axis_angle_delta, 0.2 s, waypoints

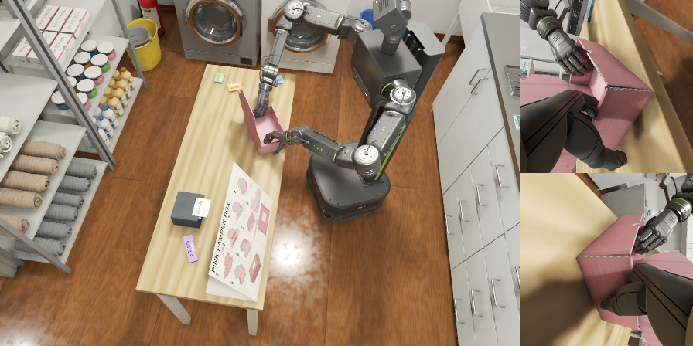R 577 -114 23, 62 0 -78, -3 100 -2, 4, tips 10 45 102, 18 61 105, 4 62 104, -11 62 102, -23 62 92. L 561 113 37, 53 12 -84, -14 99 5, 52, tips 13 -8 105, 18 -75 106, 3 -71 105, -11 -71 102, -23 -70 93. Base. Camera 887 1046 1448, -14 -50 -86, -96 27 1

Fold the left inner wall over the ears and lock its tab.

right position: 0.3 -0.1 -0.6; rotation: -0.60 -0.79 0.08 0.6; gripper: 0.0; thumb: 0.8 2.9 -1.9; index: 0.0 -1.5 -0.4; middle: 0.0 -0.7 -0.2; ring: 0.1 -0.5 -0.1; little: 0.0 -0.1 0.0
left position: 0.1 0.3 -0.3; rotation: 0.86 0.22 0.47 1.5; gripper: 5.0; thumb: 0.0 0.0 0.0; index: 0.0 0.4 0.0; middle: 0.0 0.0 0.0; ring: 0.0 0.0 0.0; little: -0.1 -0.3 -0.1
base: 0.0 0.0 0.0
